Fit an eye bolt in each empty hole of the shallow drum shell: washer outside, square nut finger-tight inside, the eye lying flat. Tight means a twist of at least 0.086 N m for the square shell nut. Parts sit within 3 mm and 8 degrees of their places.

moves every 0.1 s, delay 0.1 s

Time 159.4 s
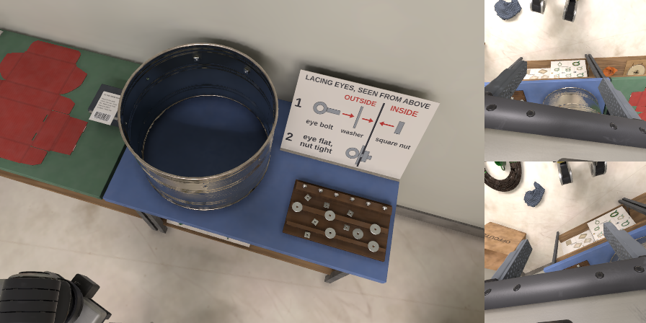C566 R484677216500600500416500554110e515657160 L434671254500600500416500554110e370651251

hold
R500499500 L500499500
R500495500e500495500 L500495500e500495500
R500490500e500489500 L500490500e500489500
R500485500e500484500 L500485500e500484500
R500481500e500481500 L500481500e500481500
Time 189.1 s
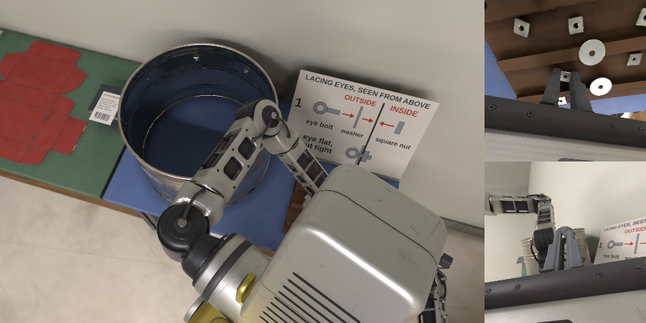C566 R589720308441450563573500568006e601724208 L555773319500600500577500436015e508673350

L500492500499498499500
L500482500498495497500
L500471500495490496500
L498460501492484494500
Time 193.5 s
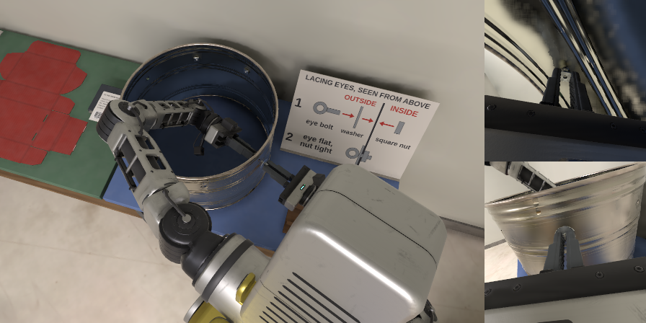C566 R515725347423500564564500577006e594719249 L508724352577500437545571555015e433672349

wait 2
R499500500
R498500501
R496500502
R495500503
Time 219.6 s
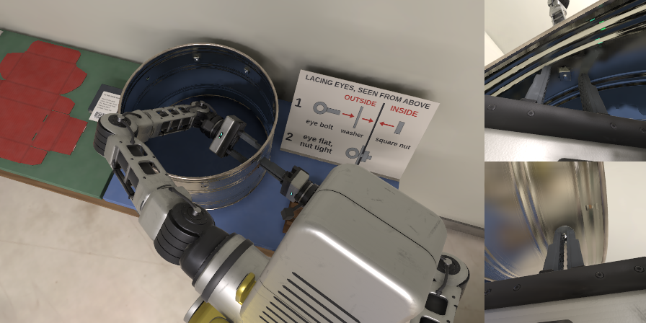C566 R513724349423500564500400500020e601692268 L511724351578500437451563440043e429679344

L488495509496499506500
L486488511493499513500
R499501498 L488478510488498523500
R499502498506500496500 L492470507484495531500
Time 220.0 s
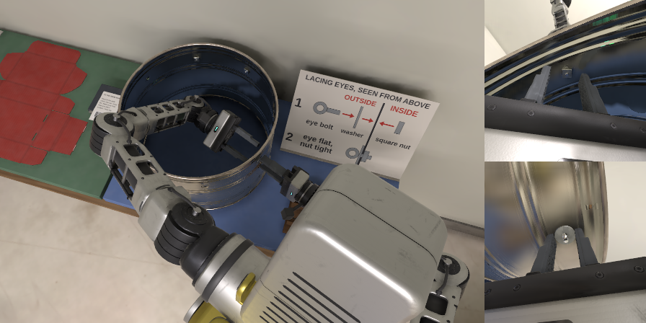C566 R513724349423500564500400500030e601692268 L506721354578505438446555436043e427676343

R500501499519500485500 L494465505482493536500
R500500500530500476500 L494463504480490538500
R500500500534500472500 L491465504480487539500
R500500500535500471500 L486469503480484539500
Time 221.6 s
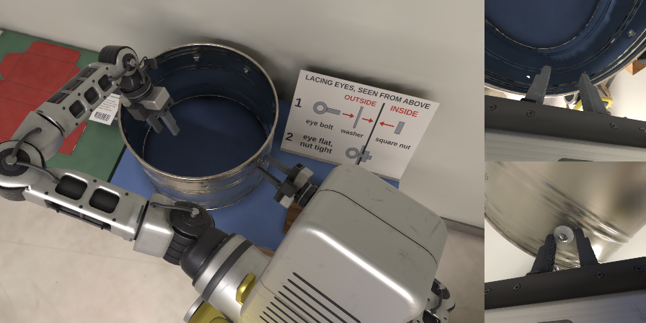C566 R512725348423500564458575450030e598708258 L451699358529593478590465473043e405637305

R500500500535500472500 L452501500504460520500e508475473
R500500500531500476500 L456504500505463517500
R498500500517500486500 L465510500505470513500
R498500500505499496500 L476516500504479509500
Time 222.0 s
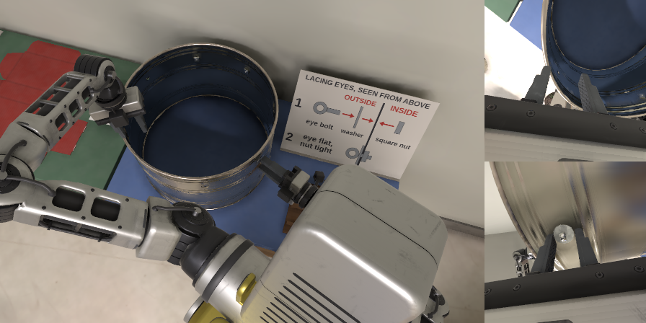C566 R512725348423500564496600496030e596712256 L430700358508600495595494530043e409626293

L488523500502489505500
L496525500501496502500
L499519500
L500512500
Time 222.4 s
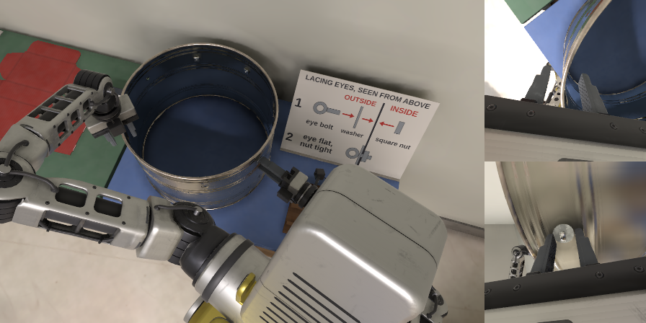C566 R512725348423500563500600501030e596712256 L424710358500600499587500549043e410624295

hold
hold
L500500500
hold
R500500500500500500470 L500500500500500500460
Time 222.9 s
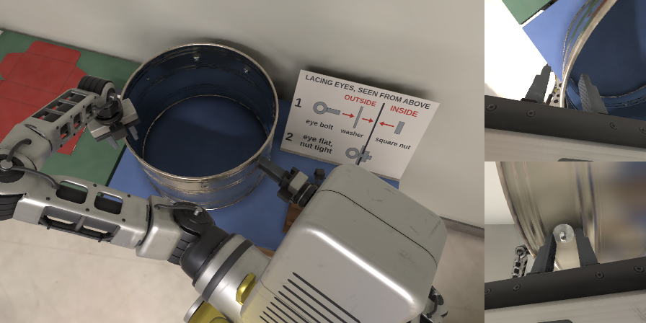C566 R512725348423500563500600500030e596712256 L424712358500600500587500549043e409625295

L500500500500500500460
L500500500500500500460
L500500500500500500489
hold
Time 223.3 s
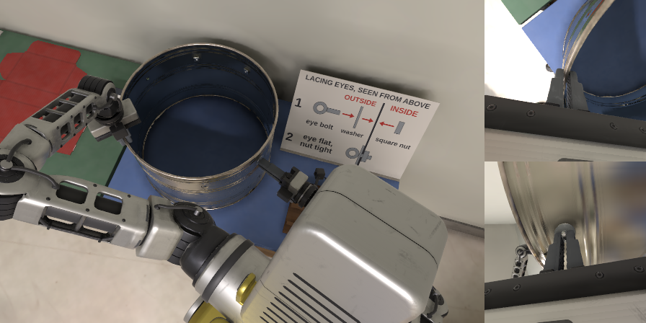C566 R512724348423499563500600501006e596712256 L424712358500600500588500548007e409625295

hold
R499502498 L498500501500500500500
R495502494499501500500 L495500507500503500500
R489502488 L492500514500507500500
R482502481500500500500 L489500523501512500500
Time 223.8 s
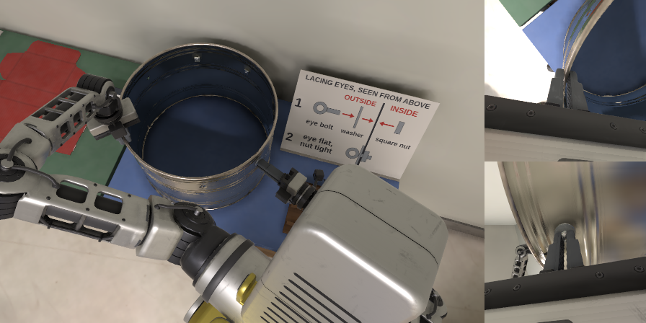C566 R511724347424500565500600500006e596713255 L423712359500600499589500545007e409625296

R477502476500500500500 L488500530501515500500
R473502476 L490500533501517500500
R471503477499500501500 L492499532502517500500
R470502479 L494499532501517500500
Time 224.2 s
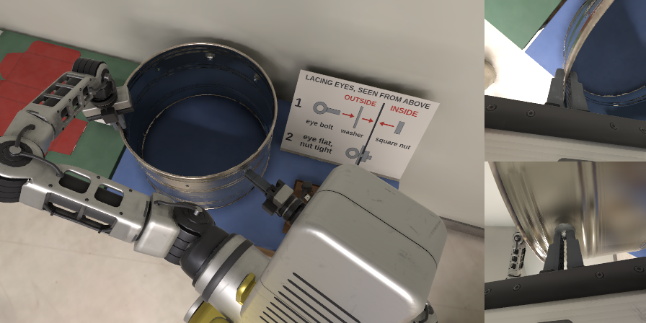C566 R501724340425500567500600500006e593718251 L418712371500600498597501524007e408631304

R468502480500499501500 L496499532501516500500
R466502482500499500500 L498498532501517500500
R465502484 L501498532502517499500
R465502486500499500500 L503498532501517500500
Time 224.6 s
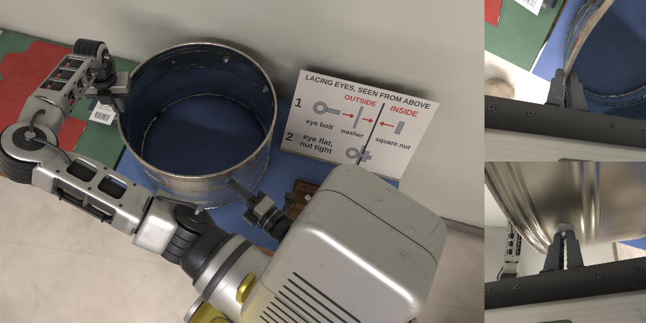C566 R489724333427500568501600501006e585724248 L416712384499600499600501500007e409638314

R465502488499499500500 L504498529501516499500
R470502491 L504498523501513499500
R479502494499499500500 L504498515501509499500
R487502496 L504498508
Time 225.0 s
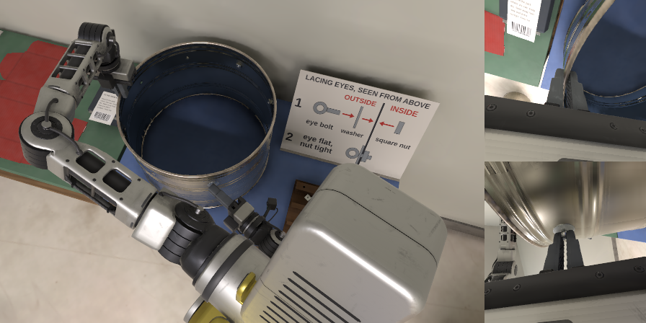C566 R477724330428500570500600501006e573729246 L417712396499600499598501478007e411647325

hold
hold
R496502498
R496502498500498500514 L502498500500500500535
hold
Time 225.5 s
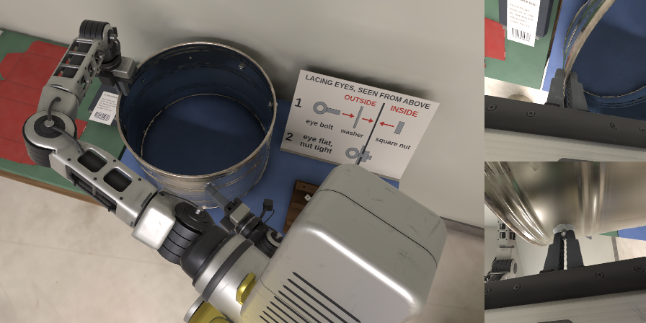C566 R476724330428500569500600501006e572729246 L417712397499600499597501477007e412647326

hold
hold
R501500499 L500498500
R502500496 L500493500
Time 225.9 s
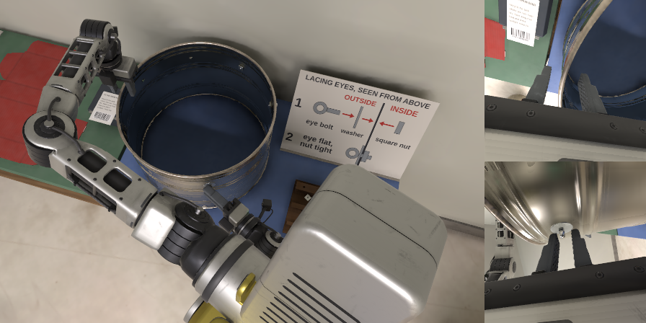C566 R476725329427500568500600500020e572729247 L418712397499600499597500477042e412647326

R504499492501500500500 L501485499501501500500e498499498
R506497490505499498500 L505477498501502499500
R507494491511496495500 L511474495501505499500
R506491496520492491500 L523478491502510499500
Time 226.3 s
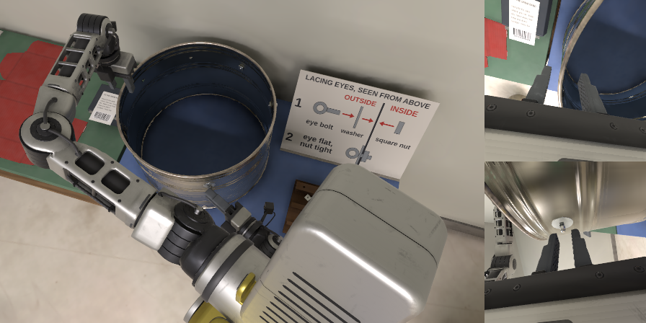C566 R477724326426498568501600504020e574729244 L419706396500600500597500476042e411646325

R505489500527488487500 L536485486503515498500
R504493502531484483500 L547493482504520497500
R504500502532481479500 L553498479505522497500
R507509501530480476500e521462538 L555500478506523498500
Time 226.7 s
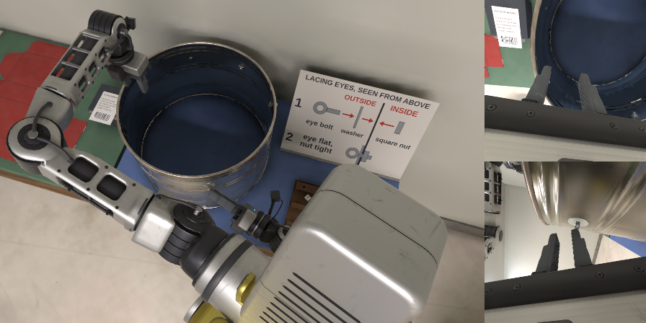C566 R480721326413492548518586548020e584720255 L436699389504600506587500451042e409641318

R511518501526479473500e520456537 L556500478506524498500
R517526502522480471500e515453534 L556500478506524498500
R523531503518481470500 L557500478507523498500
R531532506514484470500 L556500478507523498500e502513512
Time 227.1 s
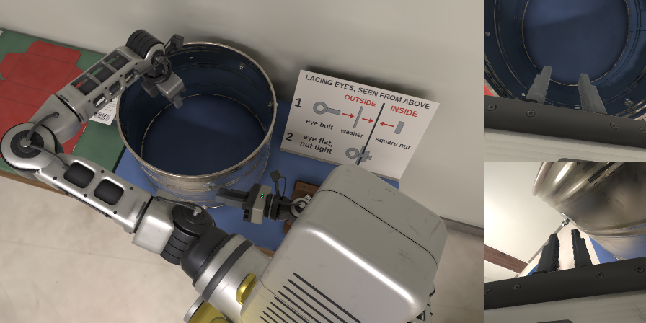C566 R484728326404514523527555579020e590705267 L458699380508599512568503427042e408642317

R537532509511486470500 L556500477507523499500
R543530512508488469500 L556500478507523500500
R548527513506490469500 L556500478508523500500
R552522514504492470500 L556500478508523500500
